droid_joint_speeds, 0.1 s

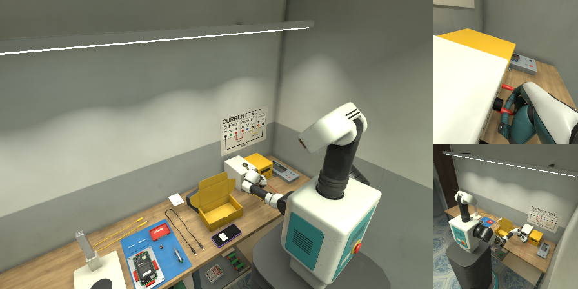R joints 32 4 47 -39 -69 117, 574 -384 29, 37 -6 -93, -16 -99 0, 0, tips 18 35 106, 19 56 107, 6 45 62, -10 43 56, -22 42 51. Torso joints 426. Base. Camera -181 488 999, 70 -52 -50, -61 -79 -4

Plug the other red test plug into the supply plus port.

[0.00, 0.00, 0.00, 0.00, 0.00, 0.00, 1.00, 0.000, 0.021, -0.011, 0.001, -0.020, -0.010, 0.000, 0.000, 0.000, 0.000, 0.000, 0.000, 0.000, 0.000, 0.000, 0.000, 0.000, 0.000, 0.00]
